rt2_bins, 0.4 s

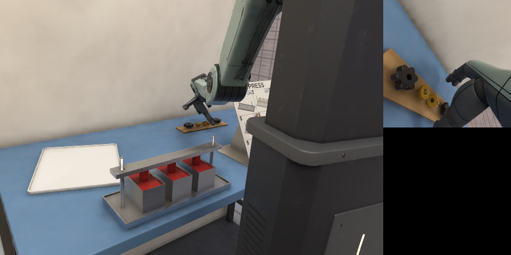R 783 -234 55, 13 -55 -83, 99 0 15, 115, tips 19 -12 148, 31 121 150, 8 123 150, -13 48 80. Base. Camera -375 342 448, 86 -38 -33, -38 -92 6

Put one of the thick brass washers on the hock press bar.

0 127 137 132 161 131 101 62 128 135 128 128 117 128 128 117 128 128 128 128 128 128 128
